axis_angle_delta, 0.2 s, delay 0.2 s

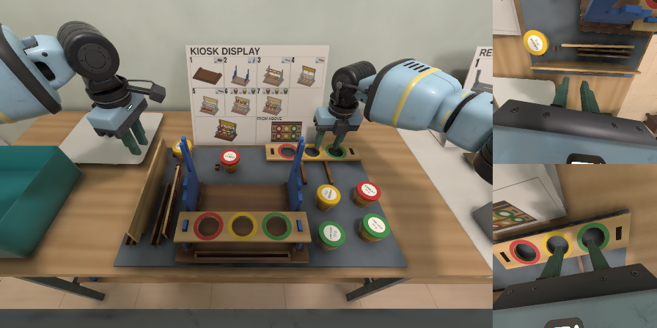R 639 -245 61, 0 0 -100, 0 -100 0, 46. L 528 250 168, 0 1 -100, -98 18 0, 22. Base. Head 0 50. Camera 176 0 521, 64 0 -77, 0 -100 0

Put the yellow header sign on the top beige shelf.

right position: 0.2 0.0 -2.3; rotation: -0.91 0.41 0.05 0.1
left position: 0.0 0.0 0.0
head: 0.1 0.0
